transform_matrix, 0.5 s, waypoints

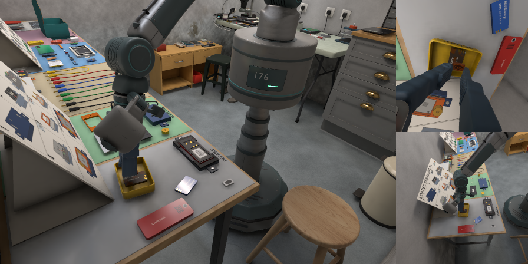R 777 -259 853, 27 4 -96, 72 66 23, 21. Base. Camera 1139 -5 1249, -80 -21 -56, -29 96 5
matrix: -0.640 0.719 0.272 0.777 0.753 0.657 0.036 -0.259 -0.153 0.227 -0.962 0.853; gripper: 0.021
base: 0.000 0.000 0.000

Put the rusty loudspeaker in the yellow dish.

matrix: -0.641 0.718 0.272 0.777 0.752 0.658 0.036 -0.259 -0.153 0.227 -0.962 0.837; gripper: 0.015
base: 0.001 0.000 0.000
